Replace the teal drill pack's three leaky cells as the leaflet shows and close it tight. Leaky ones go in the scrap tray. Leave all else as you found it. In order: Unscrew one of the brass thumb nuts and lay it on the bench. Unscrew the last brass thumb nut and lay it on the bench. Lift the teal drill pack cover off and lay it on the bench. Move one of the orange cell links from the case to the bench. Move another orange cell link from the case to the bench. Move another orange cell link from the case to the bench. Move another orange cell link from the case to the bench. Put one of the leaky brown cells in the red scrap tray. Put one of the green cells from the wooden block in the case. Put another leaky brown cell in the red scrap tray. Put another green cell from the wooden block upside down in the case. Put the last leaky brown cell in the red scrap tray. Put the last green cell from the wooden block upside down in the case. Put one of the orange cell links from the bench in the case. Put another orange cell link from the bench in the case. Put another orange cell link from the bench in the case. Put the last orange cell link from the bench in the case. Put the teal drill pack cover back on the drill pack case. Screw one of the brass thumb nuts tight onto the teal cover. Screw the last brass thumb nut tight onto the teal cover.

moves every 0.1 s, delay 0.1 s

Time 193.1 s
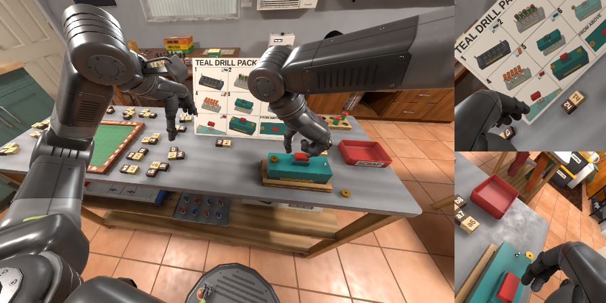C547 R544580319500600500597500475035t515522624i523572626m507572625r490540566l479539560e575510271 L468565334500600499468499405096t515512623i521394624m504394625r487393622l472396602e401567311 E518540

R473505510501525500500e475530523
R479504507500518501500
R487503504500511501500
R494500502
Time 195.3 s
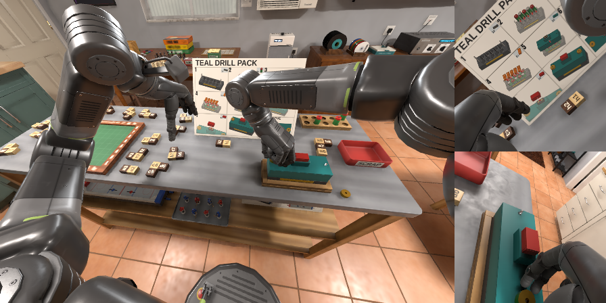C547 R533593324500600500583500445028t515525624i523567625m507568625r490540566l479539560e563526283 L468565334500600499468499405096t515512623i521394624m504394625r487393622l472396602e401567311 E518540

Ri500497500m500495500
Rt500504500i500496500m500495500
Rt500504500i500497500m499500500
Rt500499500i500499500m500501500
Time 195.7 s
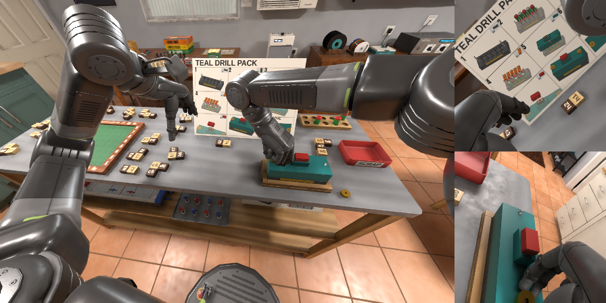C547 R533593324500600500583500445020t515529625i524564625m506564625r490540566l478539560e563526283 L468565334500600499468499405096t515512623i521394624m504394625r487393622l472396602e401567311 E518540

Rt501511497i499496499m500494498r500500499l500500499
Rt502521493i499491497m500489496r500500497l501500497
Rt501518494i499492497m499491496
Rt501518494i499492497m499491496r500500497l501501497
Rt502519493i498491497m500490496r500500497l501500498
R501499498500499500500r500500497l500500498
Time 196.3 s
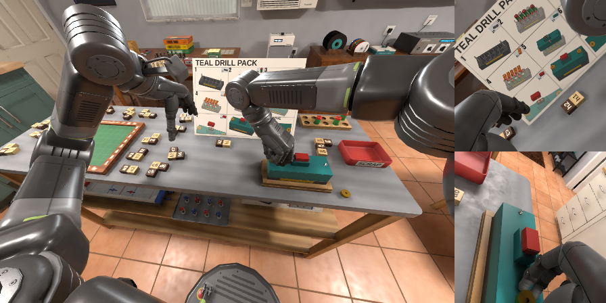C547 R533593324500600500583500445016t515531624i524562625m506562625r490540563l479540556e563526283 L468565334500600499468499405096t515512623i521394624m504394625r487393622l472396602e401567311 E518540

R501499498500497500500r500500497l500500498
R501499498500494500500m499491496r500500497l500500498e503505502
R501499499500491500500e508509502
R501499499500489500500r499501498l500501498e509510502
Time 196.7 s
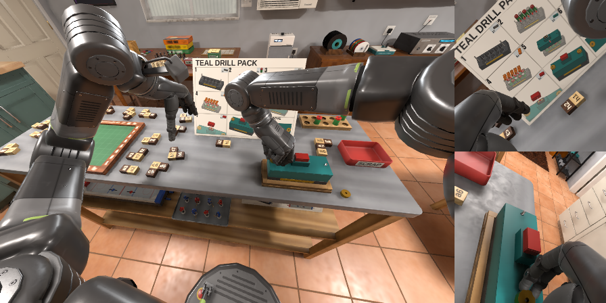C547 R533594323500600500587500451016t516531624i523562625m506561625r491540559l479540554e564528283 L469565334500600499468499405096t515512623i521394624m504394625r487393622l472396602e401567311 E518540

R501499498501486500500t501521493m500491496e510509502
R501499498501484500500t500519494r500501498l500501498e509511502
R501499499500480500500t500521493r500501499e511510501
R501499499500477500500t499519493l500501499
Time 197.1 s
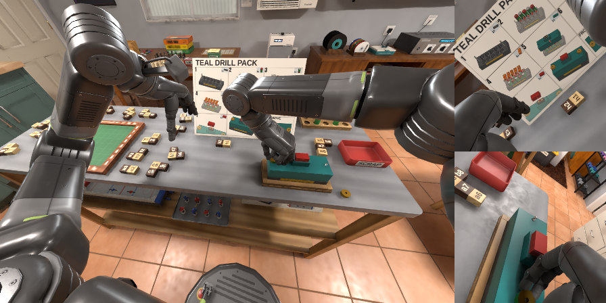C547 R533593323500600500594500466016t517531624i523562625m506561624r490541557l479541552e567530283 L468565334500600499468499405096t515512623i521394624m504394625r487393622l472396602e401567311 E518540

R500499499500472500500t500521493r500502499e505484493
R500499499501468500500t499519493e502468487
R501499499500464500500e503464484
R501499499500461500500i499491497
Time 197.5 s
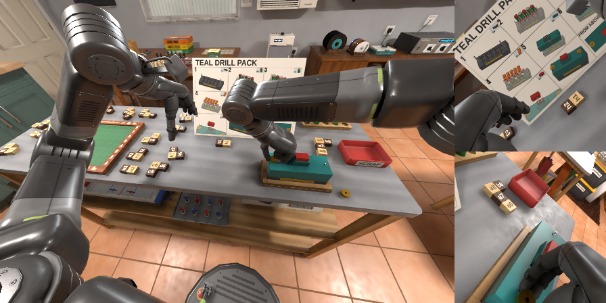C547 R533593323500600501600500502016t516531624i523562625m506561625r490542556l478542551e570526282 L468565334500600499468499405096t515512623i521394624m504394625r487393622l472396602e401567311 E518540

R501499499500458500500
R501499499500455500500
R501499499500452500500
R501499499500452500500
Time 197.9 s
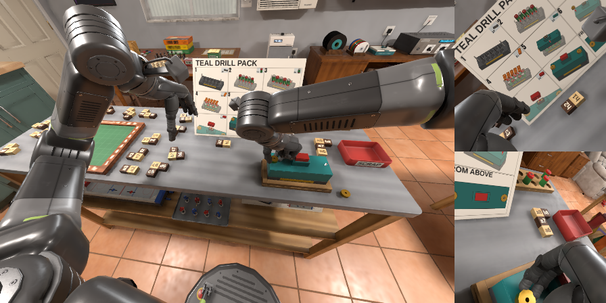C547 R533593324500600500584500555016t516531624i523562625m506561625r490543556l478542551e577519276 L469565334500600499468499405096t515512623i521394624m504394625r487393622l472396602e401567311 E518540

R501499498500452500500t500521493i499491497
R501499499500452501500t500523492i498489497m500490496
R501499499500452501500t501526490i498488496m500488495e542509478
R500499499500452501500t501527489i498487495m500487494
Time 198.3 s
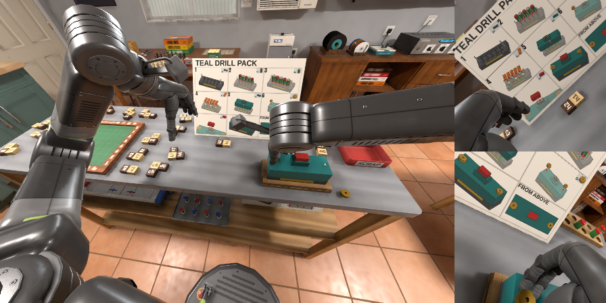C547 R533593324500600500536500593016t516531624i523562625m506562625r490543556l478542551e592521270 L468565334500600499468499405096t515512623i521394624m504394625r487393622l472396602e401567311 E518540

R500499499501452500500
R500499499500452500500
R501499499500454500500t501523492i498490497m499489496e526516484
R501499499500456501500
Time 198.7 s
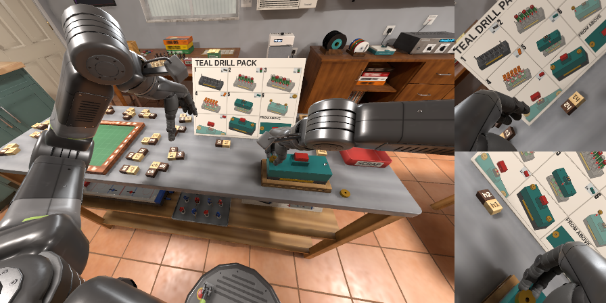C547 R533593324501600500474501597015t515532624i524561624m506562625r490543556l478542551e605526262 L468565334500600499468499405096t515512623i521394624m504394625r487393622l472396602e401567311 E518540

R500499499501457501500t501526490i498488496m500488495e513515493
R500499499501457500500t501527489i498487495m500487494
R500499499501457500500
R500499499500455500500
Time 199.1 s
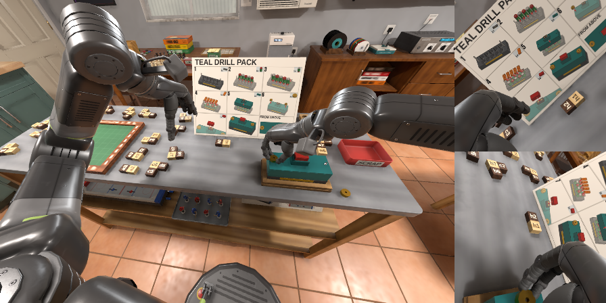C547 R533593323500600500427500569015t515532624i524561625m506561625r490543556l478542551e611532259 L468565334500600499468499405096t515512623i521394624m504394625r487393622l472396602e401567311 E518540

R500499499500453500500e494534517
R500499499500452500500
R500499499500451500500
R500500499500451500500e472518528
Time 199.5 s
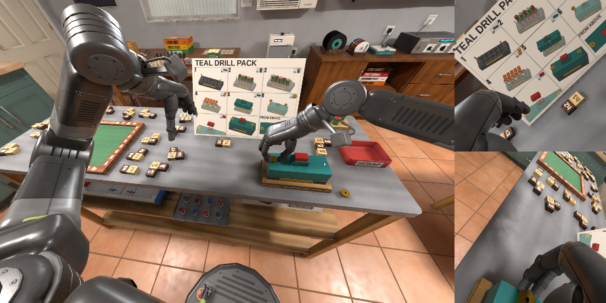C547 R533593324500600500400500508015t515532624i524561625m505561625r490543556l478542551e608547267 L468565334500600499468499405096t515512623i521394624m504394625r487393622l472396602e401567311 E518540

R500499499500451500500
R500499499500451499500
R500499498500451499500e458504529
R500499498500451499500
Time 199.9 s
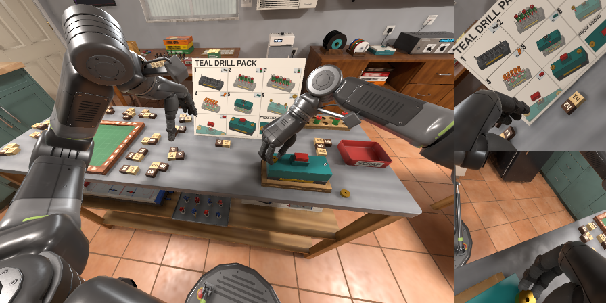C547 R533593324499600500414499448015t515532624i524562625m505561625r490543556l478542551e596551276 L468565334500600499468499405096t515512623i521394624m504394625r487393622l472396602e401567311 E518540

R500499498500455499500
R500499498500463499500e465497516
R500499498500475498500
R500499498500486498500
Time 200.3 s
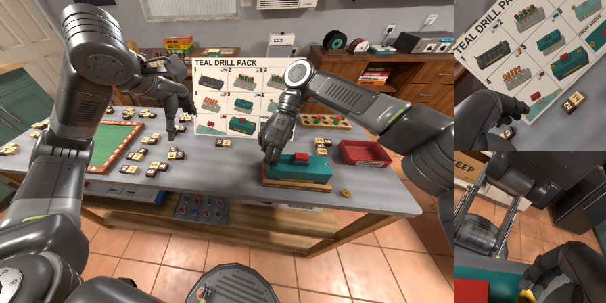C547 R533593323498600500446499416015t515532624i524561624m505561625r490543556l478542551e586551282 L468565334500600499468499405096t515512623i521394624m504394625r487393622l472396602e401567310 E518540

hold
hold
hold
R500499498500501499500t501516495i498493498m500493497
Rt500501500i500499500m500499500
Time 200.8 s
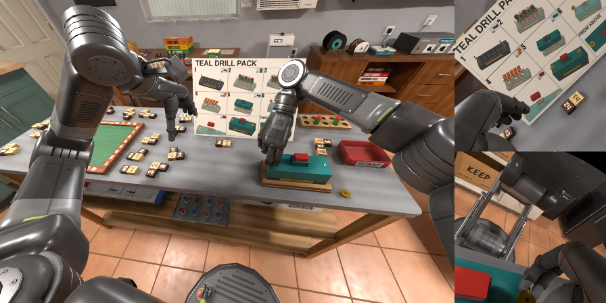C547 R533593324499600500452499412015t515532624i524561624m505561625r490543556l478542551e582550283 L468566334500600499468499405096t515512623i521394624m504394625r487393622l472396602e401567310 E518540

R500499498501502499500t500499500i500501500m500501500
R500499498501502499500t500499500i500501500m500502500
R500500499500503499500t500499500i500502500m500502500
R500500499500503500500t500499500i500503500m500503500
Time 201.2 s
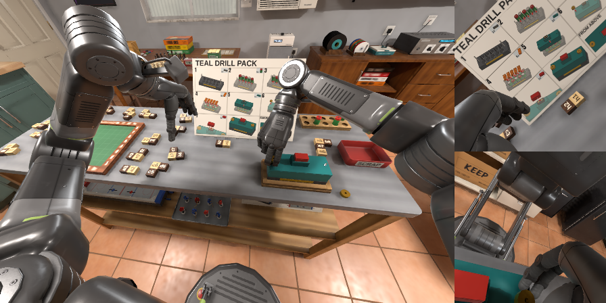C547 R533593324500600500450500414020t515528624i524564625m505563625r490543556l478542551e583550283 L468565334500600499468499405096t515512623i521394624m504394625r487393622l472396602e401567311 E518540

R500499499500510500500t499494500i500507500m500506500r500498502l500499501
R501499498500520500500t499493500i500507500m500506500r500498506l500499503
R502499498500537500500i500504500m501504500r500500505l501497504e532500486
R502500498500550500500t500498500r500500503l501498505
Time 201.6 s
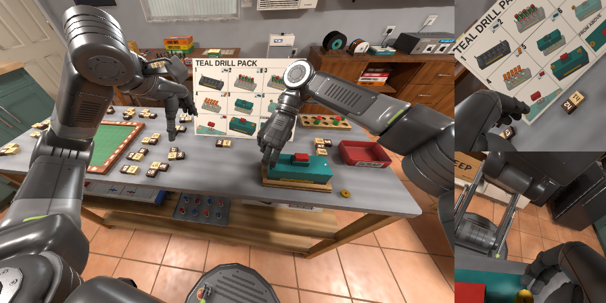C547 R533593323500600500436500423032t515523624i524570625m506569625r491541560l478541553e586551282 L468566334500600499468499405096t515512623i521394624m504394625r487393622l472396602e401567310 E518540

R502499499500559500500r500500502l500500503e549495470
R501499499500561501500l500500503
R501499499500563501500r499500502e542483464
R500499498501562501500t500501500r499500502l500500502
